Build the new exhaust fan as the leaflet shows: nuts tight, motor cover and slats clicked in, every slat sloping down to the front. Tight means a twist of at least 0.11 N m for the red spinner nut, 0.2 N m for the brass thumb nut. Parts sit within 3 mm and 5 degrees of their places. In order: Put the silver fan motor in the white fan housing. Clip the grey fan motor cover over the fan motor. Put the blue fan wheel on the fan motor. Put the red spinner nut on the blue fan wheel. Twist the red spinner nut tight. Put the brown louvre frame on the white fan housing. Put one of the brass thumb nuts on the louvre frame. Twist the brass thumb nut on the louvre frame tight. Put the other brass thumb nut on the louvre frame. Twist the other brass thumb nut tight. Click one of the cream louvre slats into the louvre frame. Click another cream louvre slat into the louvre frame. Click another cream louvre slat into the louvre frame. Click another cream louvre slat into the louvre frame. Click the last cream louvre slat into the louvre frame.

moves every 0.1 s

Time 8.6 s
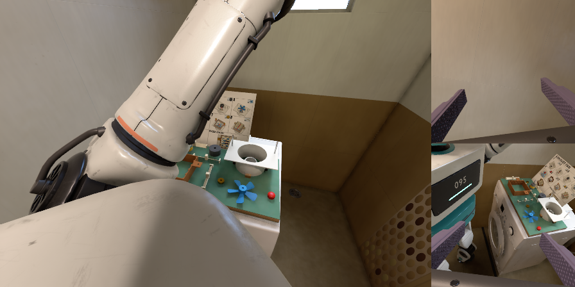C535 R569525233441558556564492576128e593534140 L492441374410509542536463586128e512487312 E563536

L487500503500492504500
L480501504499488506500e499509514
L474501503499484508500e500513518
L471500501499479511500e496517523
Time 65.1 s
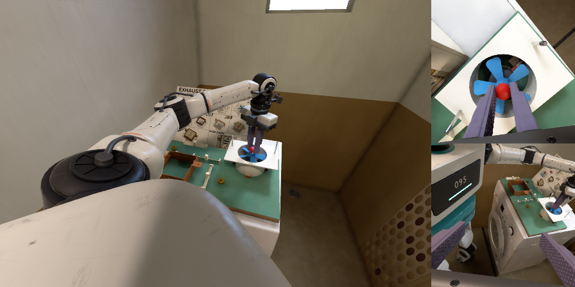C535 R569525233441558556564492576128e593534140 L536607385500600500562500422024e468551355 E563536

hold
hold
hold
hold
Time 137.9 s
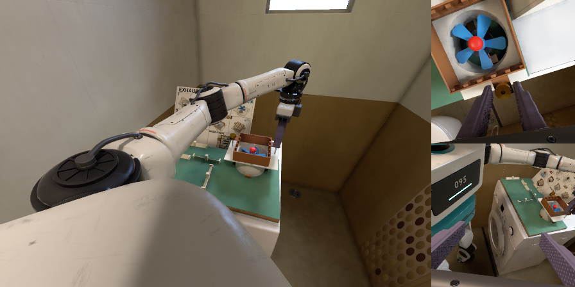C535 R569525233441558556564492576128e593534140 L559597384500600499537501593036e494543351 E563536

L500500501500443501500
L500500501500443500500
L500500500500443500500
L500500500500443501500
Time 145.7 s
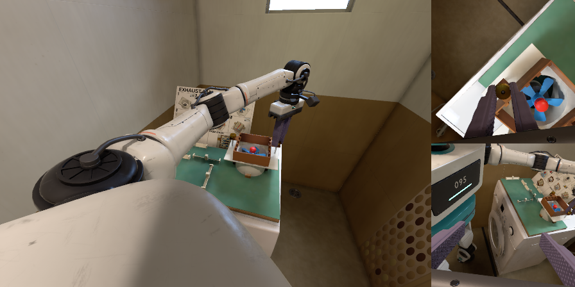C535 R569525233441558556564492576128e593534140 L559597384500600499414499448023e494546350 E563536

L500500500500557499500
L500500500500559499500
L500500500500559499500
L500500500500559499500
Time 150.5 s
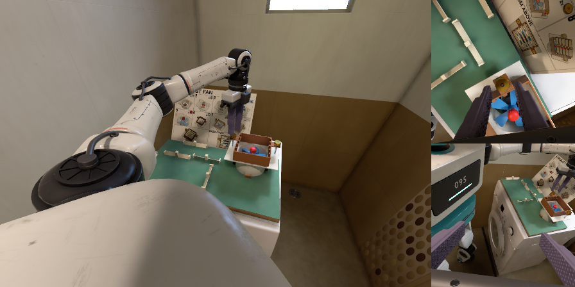C535 R569525233441558556564492576128e593534140 L517591397500600500560499580039e456541355 E563536

L498514501
L500515500
L500511500
L500506500500500500461
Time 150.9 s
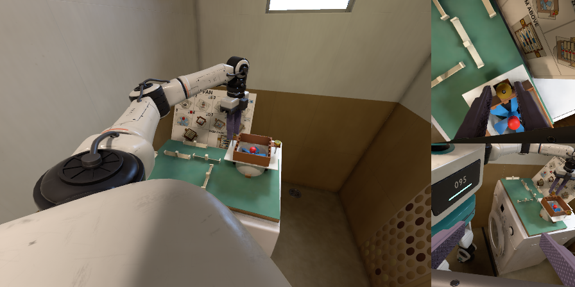C535 R569525233441558556564492576128e593534140 L516597397501600500559499581039e455542355 E563536

L500503500
hold
hold
hold
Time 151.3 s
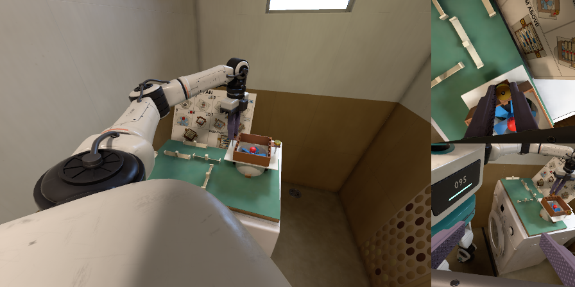C535 R569525233441558556564492576128e593534140 L516597397501600500559499581023e454543355 E563536

hold
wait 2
L500500500500519500500
L500500500500537500500
L500500500500544500500
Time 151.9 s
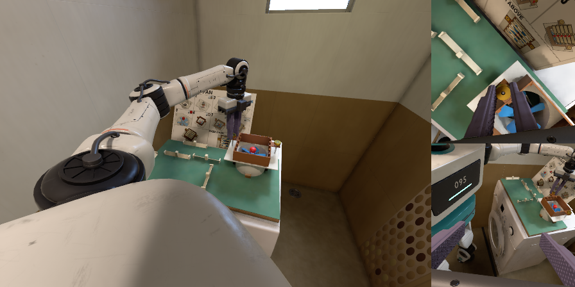C535 R569525233441558556564492576128e593534140 L516597397501600500582499557024e455543355 E563536

L500500500500542500500
L500500499500527501500
L500500499500511501500
L500500500500503500500
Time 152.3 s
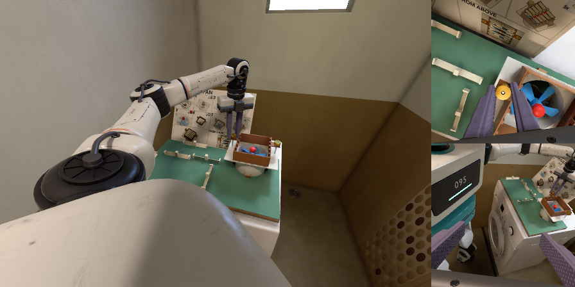C535 R569525233441558556564492576128e593534140 L516597397500600500596500528025e455543355 E563536

hold
L500500500500502500500
L500500500500514500500
L500500500500524500500
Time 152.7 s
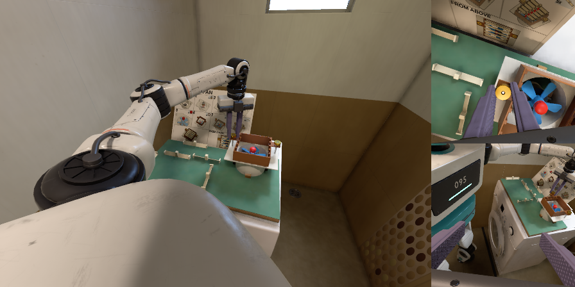C535 R569525233441558556564492576128e593534140 L516597397500600500598500520025e455543355 E563536

L500500500500518500500
L500500500500507500500
hold
hold
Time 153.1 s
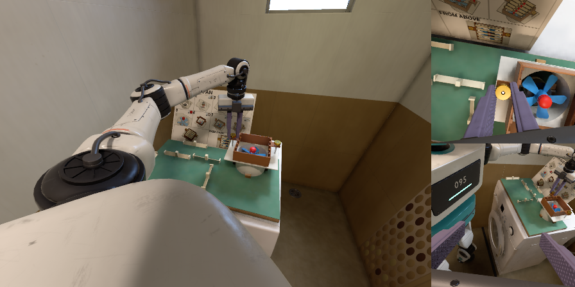C535 R569525233441558556564492576128e593534140 L516597397500600500600500503024e455543355 E563536

L500500500500513500500
L500500500500525500500
L500500500500518500500
L499500500500507500500
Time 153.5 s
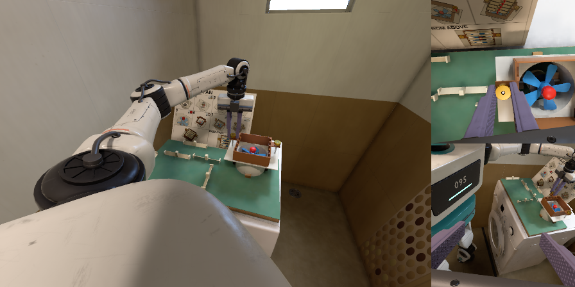C535 R569525233441558556564492576128e593534140 L516597397500600500598500481024e455543355 E563536

hold
hold
L499500500500501500516
hold
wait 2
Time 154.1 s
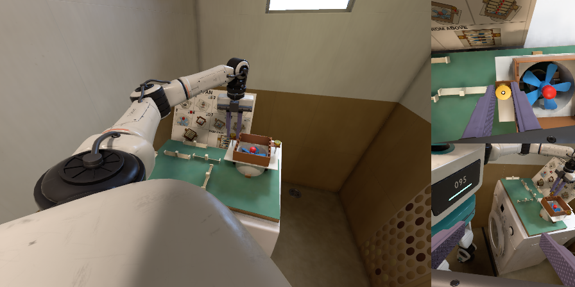C535 R569525233441558556564492576128e593534140 L516597397500600500598500480038e455543355 E563536

hold
hold
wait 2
L501495500
L500490500501500500489
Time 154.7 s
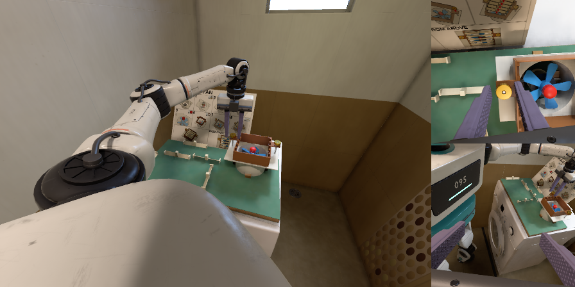C535 R569525233441558556564492576128e593534140 L516597397500600500598500480039e455543355 E563536

L498483501503500499500
L495479504506501499500
L486487511513501498500
L476498518519501496500
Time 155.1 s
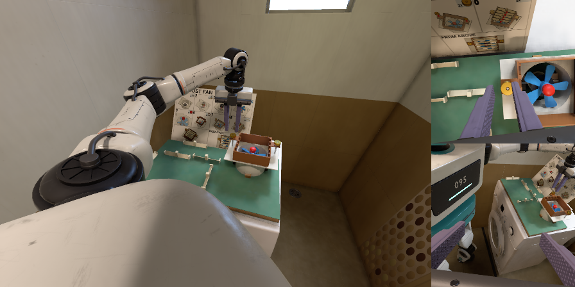C535 R569525233441558556564492576128e593534140 L513590399502599511598500479028e449541354 E563536

L465506524520501496500
L458509527518502496500
L454511526511503498500
L453512525505502499500
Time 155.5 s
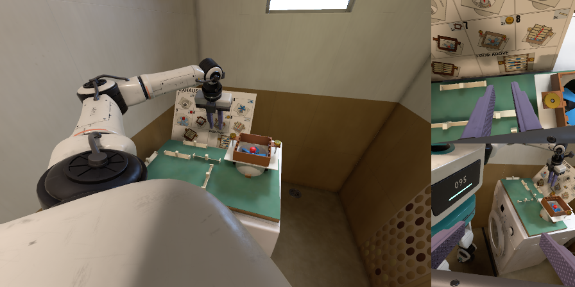C535 R569525233441558556564492576128e593534140 L496593410507593535597502476028e428537345 E563536

L453513524501502500500e475497485
L454514523500502500500e481498487
L462519520500502499500
L469526516500502499500
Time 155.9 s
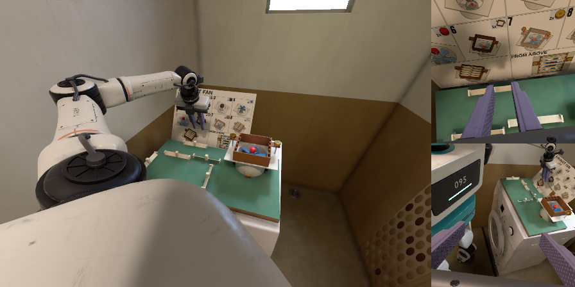C535 R569525233441558556564492576128e593534140 L477600420509593536596501473028e420536340 E563536

L481531510
L491533504
L498525501
L500514500
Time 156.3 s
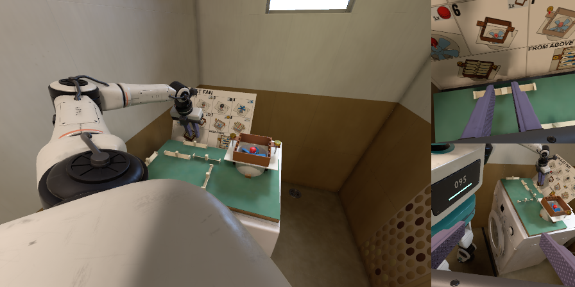C535 R569525233441558556564492576128e593534140 L471613422510593536596500472028e419536340 E563536

L500505500
hold
hold
L500504499
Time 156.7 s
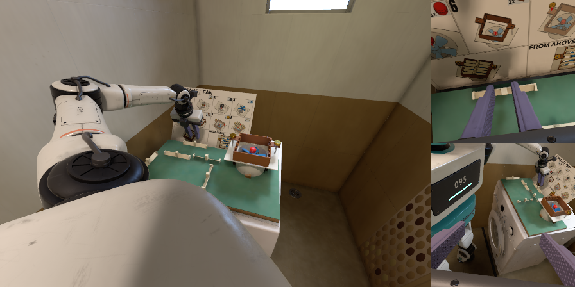C535 R569525233441558556564492576128e593534140 L471615422510593536596500472028e420536340 E563536

L500509499
L500518499500500499500
L500523499
L500520500
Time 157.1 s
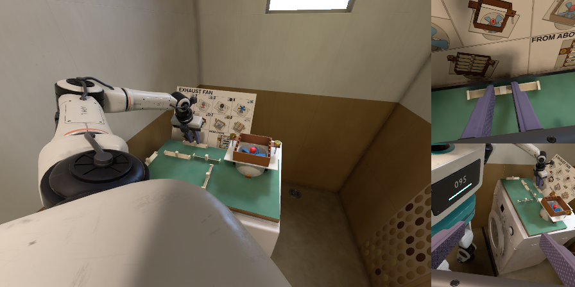C535 R569525233441558556564492576128e593534140 L471623422511593536596500472028e421536341 E563536

L500512500
L500505500
hold
hold
L500501500500500500472
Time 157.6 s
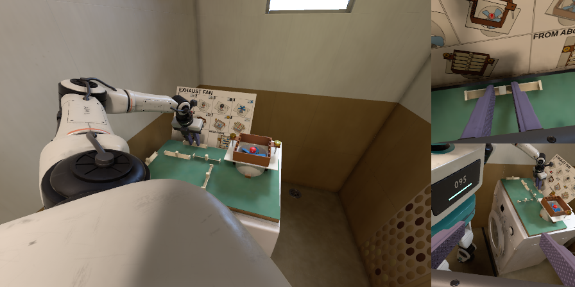C535 R569525233441558556564492576128e593534140 L471625422511593536596500472028e421536341 E563536

hold
hold
hold
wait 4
L500499500
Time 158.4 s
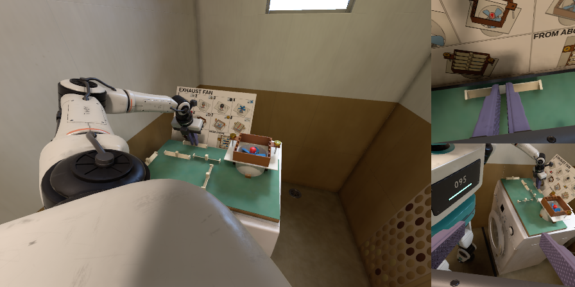C535 R569525233441558556564492576128e593534140 L471625422511592536596499472011e421536341 E563536

L500496500
L500487501
L501477500
L504470499e495502497
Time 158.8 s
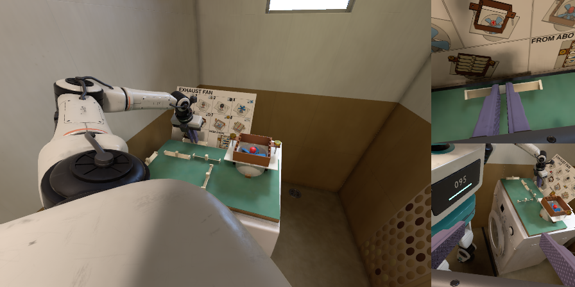C535 R569525233441558556564492576128e593534140 L471619422511592536596500472011e420535340 E563536

L509465497
L517462494
L524462491
L534464489
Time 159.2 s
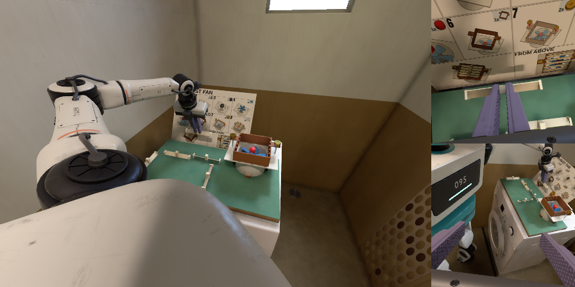C535 R569525233441558556564492576128e593534140 L478603420511592536596499472011e420536340 E563536

L539468487
L541477485
L542486485
L543492485
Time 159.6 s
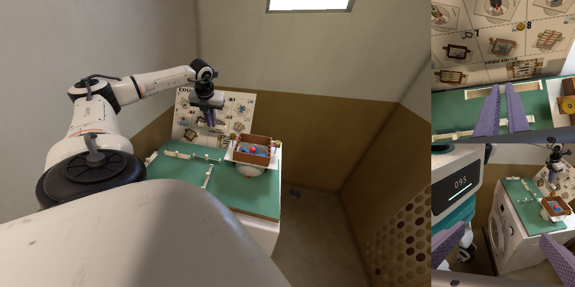C535 R569525233441558556564492576128e593534140 L496592413511593536596500472011e428538345 E563536

L542495485
L542497485
L542497485
L542497485
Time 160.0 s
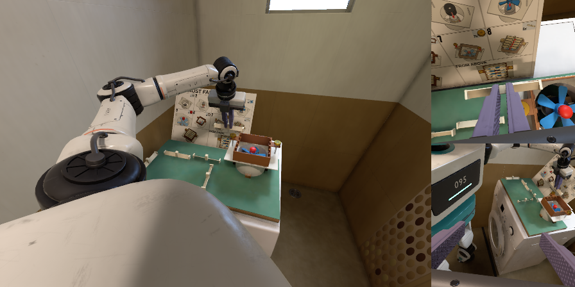C535 R569525233441558556564492576128e593534140 L514591407511593536596500472011e440540351 E563536

L542496485
L541496486
L539497486e533501507
L533498488500501500500
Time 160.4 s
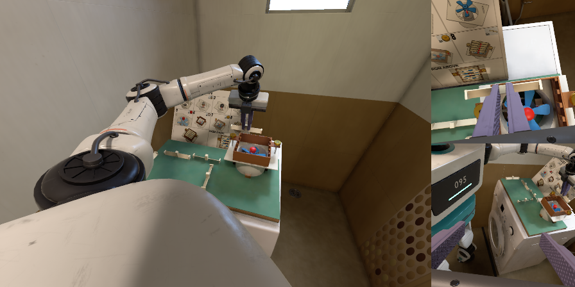C535 R569525233441558556564492576128e593534140 L532589401511593536596500472011e455542355 E563536

L526498491
L516503494
L508508497
L503510499500500500500
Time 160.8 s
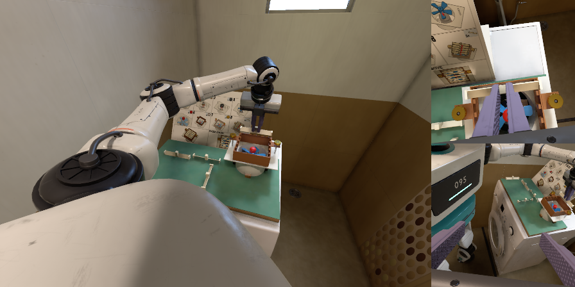C535 R569525233441558556564492576128e593534140 L540590398511593536596500471011e461543355 E563536

L501508500
L500505500
hold
hold
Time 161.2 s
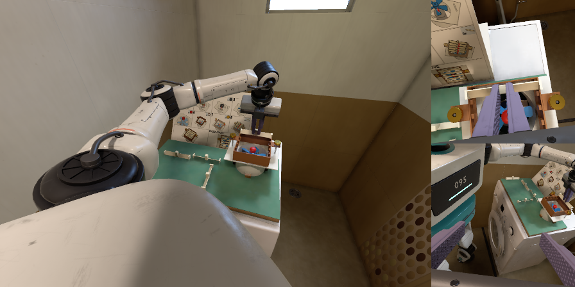C535 R569525233441558556564492576128e593534140 L540592398511593536596500471011e461543355 E563536

hold
hold
L499501499501500500500
L499502499502499500500
L499503499
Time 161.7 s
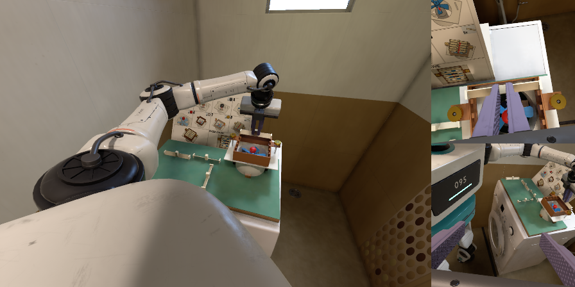C535 R569525233441558556564492576128e593534140 L540593398511592538596500472011e461543355 E563536

L499503499501500500500
L500504500
L500506500
L500508500
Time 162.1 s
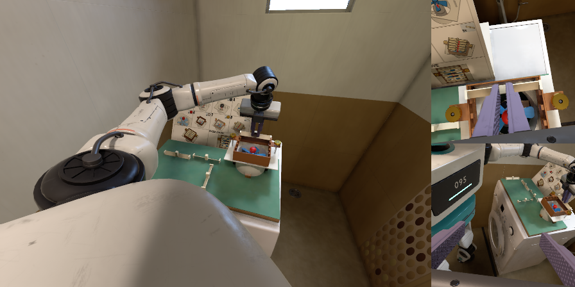C535 R569525233441558556564492576128e593534140 L540595397511592538596500472011e460544355 E563536

L500509500
L500509500
L500506500
L500504500
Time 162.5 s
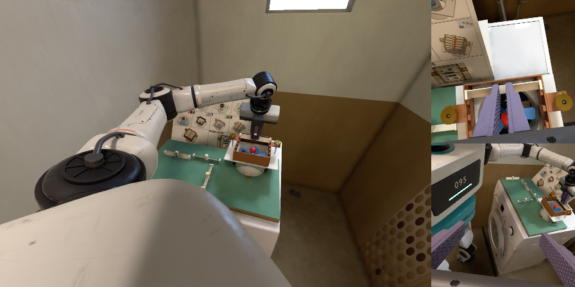C535 R569525233441558556564492576128e593534140 L540598397511592538596500472011e460545355 E563536

hold
hold
L500502500500500500500
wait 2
L500503500
L500505500
L500508501
L500511501
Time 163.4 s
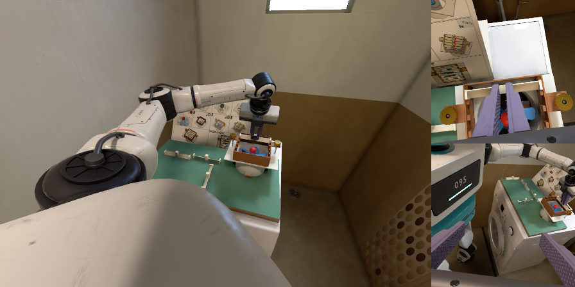C535 R569525233441558556564491576128e593534140 L540599398512592538596500472011e460545355 E563536

L500513501
L500514501
hold
L500513501
L500510501
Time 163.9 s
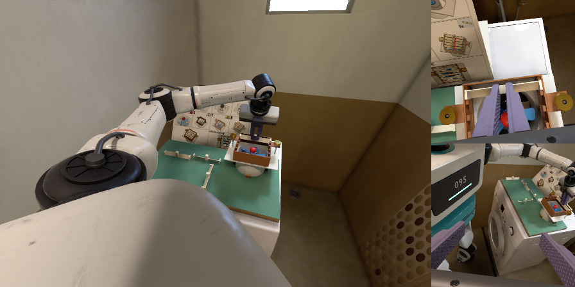C535 R569525233441558556564491576128e593534140 L540599398512591539596500472011e459545356 E563536

L500506501
L500501500
L500498500
L500497500
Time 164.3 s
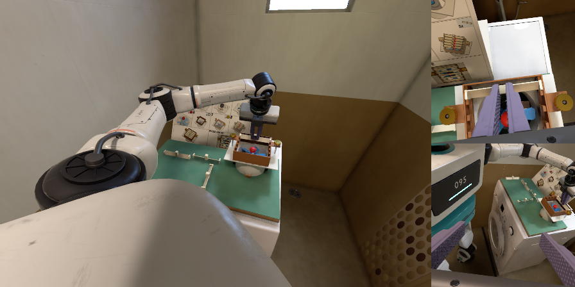C535 R569525233441558556564492576128e593534140 L540599397511592538596500472011e459545355 E563536

hold
hold
L500498500
L500499500500500500517
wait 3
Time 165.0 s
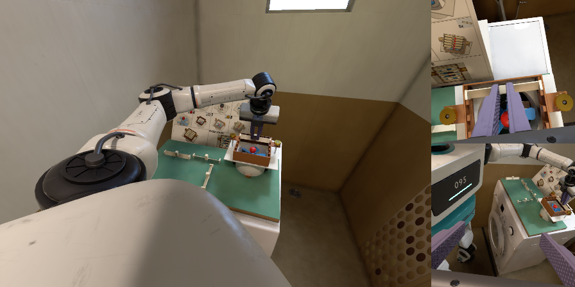C535 R569525233441558556564492576128e593534140 L540598398511592539596500472023e459545355 E563536

hold
hold
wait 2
L499496500
L499490500
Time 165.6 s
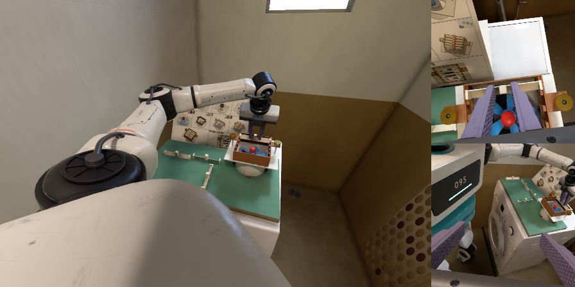C535 R569525233441558556564492576128e593534140 L540598398511592538596500472028e459545355 E563536

L498481500
L495476500
L484481500
L471491501
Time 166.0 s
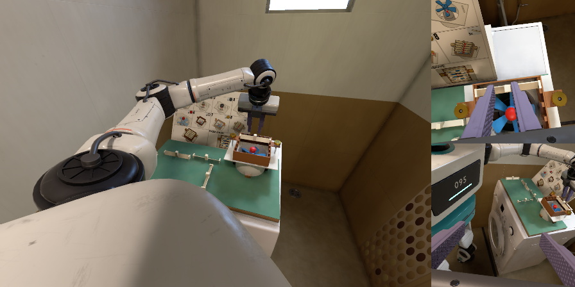C535 R569525233441558556564492576128e593534140 L536589397511592538596500472028e457543355 E563536

L459499503
L450503503499500501500
L446504502
L446503502
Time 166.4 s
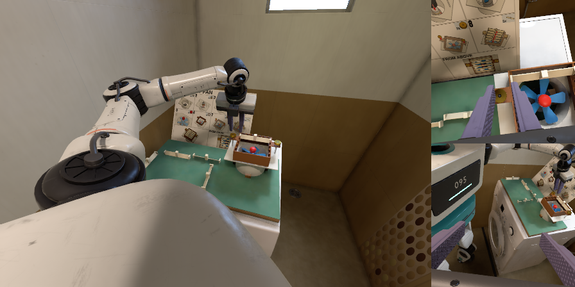C535 R569525233441558556564492576128e593534140 L516590398511592538596500472028e438540350 E563536

L445504502
L444504502
L445504502499500500500e459492472
L445503503498499500500
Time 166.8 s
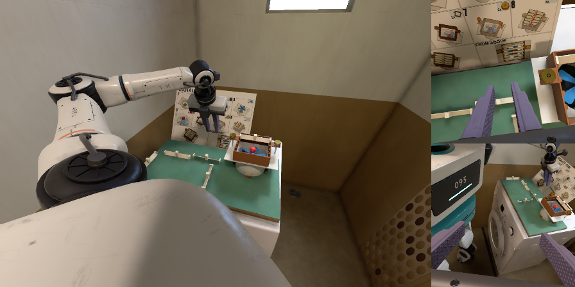C535 R569525233441558556564492576128e593534140 L492591399511592538596500472028e418535339 E563536

L445504503
L445505502
L446507502e474498470
L448512502499500501500
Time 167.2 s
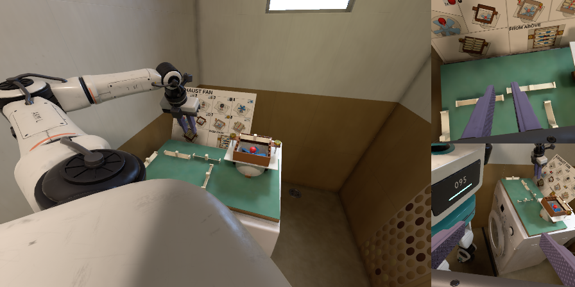C535 R569525233441558556564492576128e593534140 L468594400511592537596500473028e405533325 E563536

L456524502
L465535502
L479539501e494504491
L490537500e499505499
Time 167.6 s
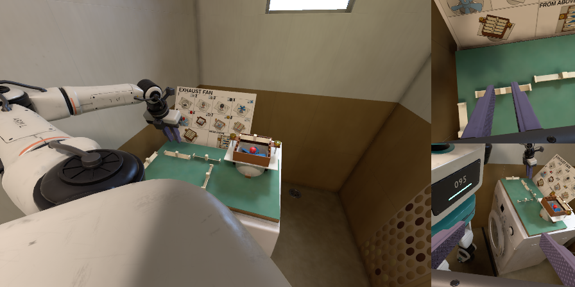C535 R569525233441558556564492576128e593534140 L453607401510593536596500473028e400533318 E563536

L497525500e500504501
L500513500
L500505500
hold
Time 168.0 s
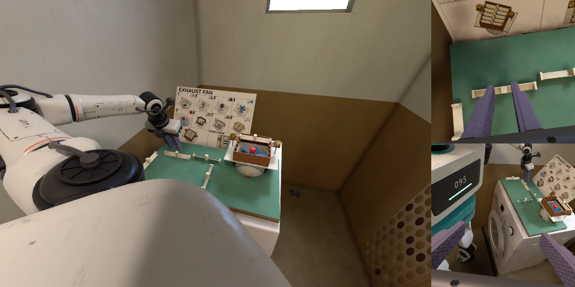C535 R569525233441558556564492576128e593534140 L452615401510593536596500473028e400535319 E563536

hold
hold
L500504500
L501509500
L501517501
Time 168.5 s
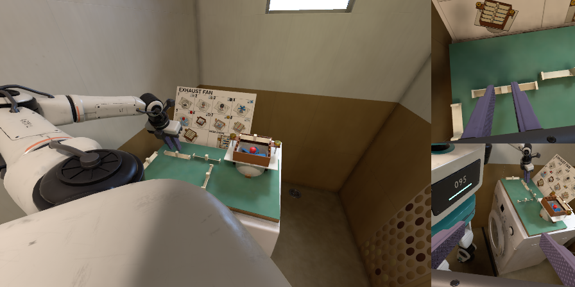C535 R569525233441558556564492576128e593534140 L452617401510593536596500473028e401535319 E563536

L500522501
L500519500
L500512500
L500505500
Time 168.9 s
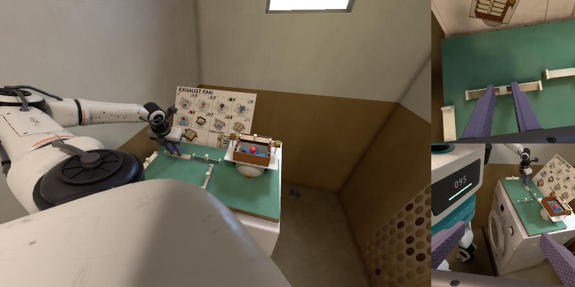C535 R569525233441558556564492576128e593534140 L452624401510593536596500473028e402535321 E563536

hold
hold
L500500500500500500472
hold
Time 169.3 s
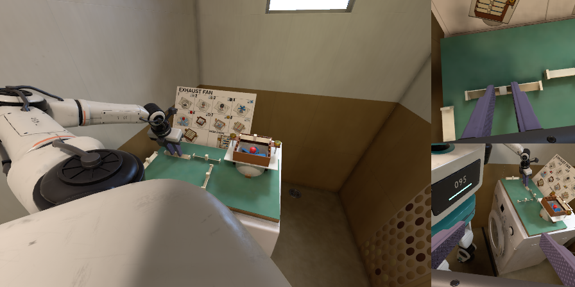C535 R569525233441558556564492576128e593534140 L452624401510593536596500473028e402535321 E563536

hold
hold
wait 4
L500499500
L500496500
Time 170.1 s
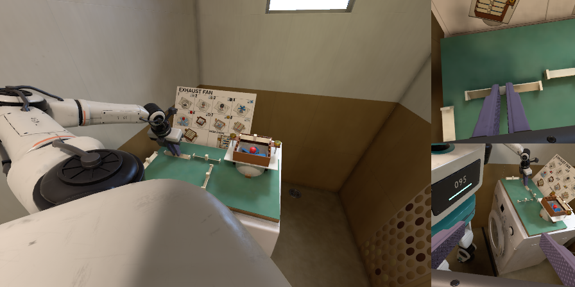C535 R569525233441558556564492576128e593534140 L452624401510593536596500473011e402535321 E563536

L500488500e497502496
L501480500
L503473499
L507468499
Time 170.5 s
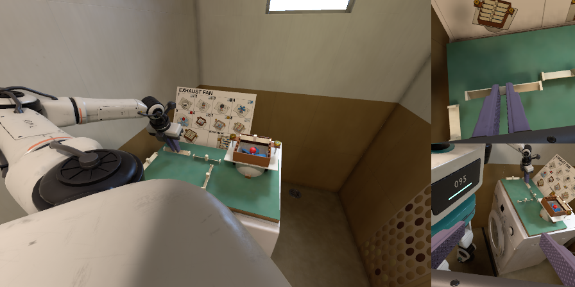C535 R569526233441558556564492576128e593534139 L453617401510593536596500473011e401535319 E563536

L515465498
L523465497500500500500e505499507
L531465497e508503512
L538465496
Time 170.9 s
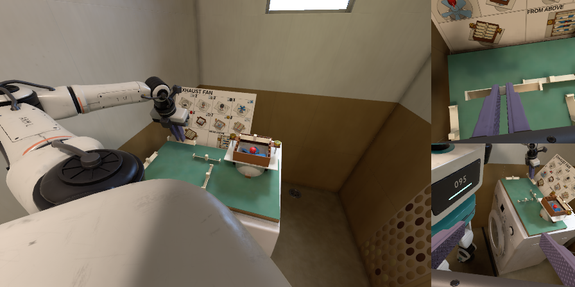C535 R569525233441558556564492576128e593534140 L462601400510593536596500473011e403534322 E563536

L541468496
L542473495
L543481495
L543489495
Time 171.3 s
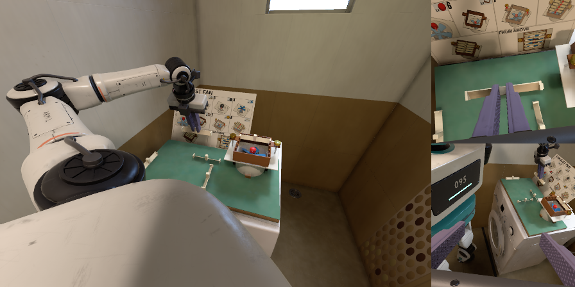C535 R569525233441558556564492576128e593534140 L480589398510593536596500473011e411534332 E563536

L543496496
L543499496
L542500495500501499500
L542500495
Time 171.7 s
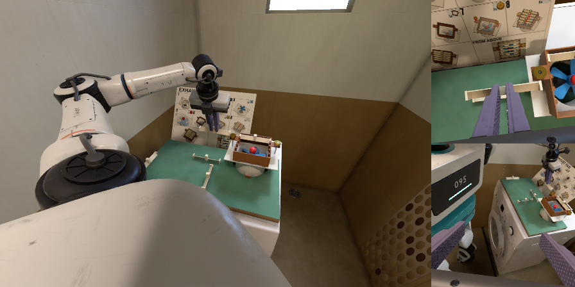C535 R569525233441558556564492576128e593534140 L499588396510593536596500472011e423536343 E563536

L542500496
L543500496
L543500495
L542500495
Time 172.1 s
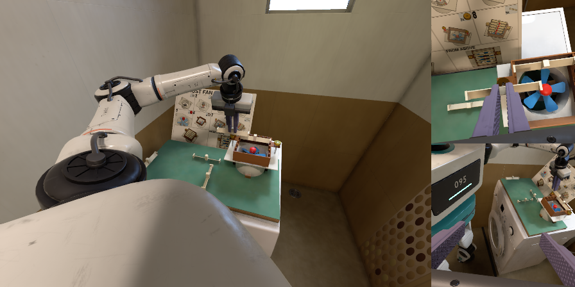C535 R569525233441558556564492576128e593534140 L517588394510593536596500472011e439540351 E563536

L540499496
L538499496
L532500496e529502506
L524502497
